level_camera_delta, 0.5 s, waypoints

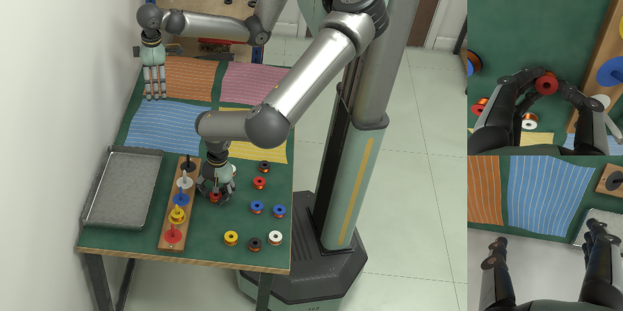R -207 1097 1405, 0 100 0, 17 0 -99, 126, tips 0 -75 145, 23 74 147, 0 74 147, -23 74 147. L 0 1273 1088, 1 100 0, -99 1 10, 35, tips 0 29 145, 23 -10 147, 0 -23 147, -23 -7 147. Base. Camera 1294, 3 71 70, 100 -4 0

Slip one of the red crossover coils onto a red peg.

R500499500 L500501500500500500483t500489497i500506499m500506498r500504497 B500500500
